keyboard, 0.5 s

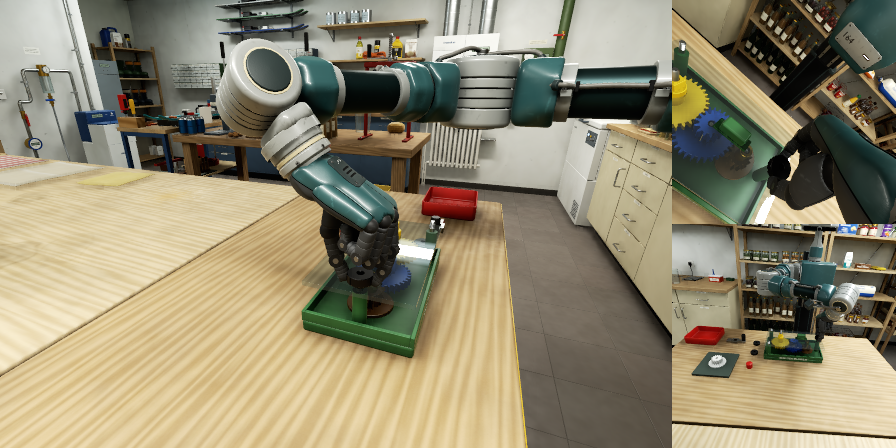R 26 202 349, -1 100 -1, 96 0 -28, 12, tips 17 29 124, 15 67 125, 7 45 63, -11 43 56, -22 42 51. Base. Camera 290, 0 37 93, 100 1 0

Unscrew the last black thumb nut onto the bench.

> a1 q10 z4 thumb 2 -23 7 index -4 24 8
